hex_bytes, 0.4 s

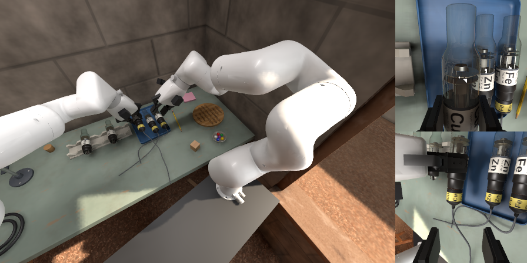R -168 482 504, -64 74 -22, 58 65 50, 47. L -304 553 523, 23 94 26, 81 -33 49, 37. Camera 650, 0 78 62, 100 0 0

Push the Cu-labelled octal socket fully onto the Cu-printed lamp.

82274A98EB2980798477C7E889668C7197F47DEFF0
